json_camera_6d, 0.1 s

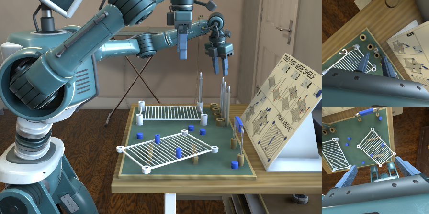R 62 -167 1135, 0 95 32, 1 32 -95, 110. L 246 -146 1553, 16 88 44, 64 25 -72, 36. Base. Camera 573, 0 -95 -32
{"right": {"position": [0.062, -0.167, 1.135], "rotation": [1.000, -0.001, 0.009, 0.009, 0.324, -0.946], "gripper": 0.110}, "left": {"position": [0.246, -0.146, 1.553], "rotation": [0.748, -0.400, 0.529, 0.644, 0.247, -0.724], "gripper": 0.036}, "base": [0.000, 0.000, 0.000]}

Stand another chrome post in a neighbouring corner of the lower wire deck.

{"right": {"position": [0.062, -0.167, 1.135], "rotation": [1.000, -0.001, 0.009, 0.009, 0.324, -0.946], "gripper": 0.110}, "left": {"position": [0.248, -0.140, 1.554], "rotation": [0.747, -0.403, 0.528, 0.644, 0.245, -0.724], "gripper": 0.036}, "base": [0.000, 0.000, 0.000]}
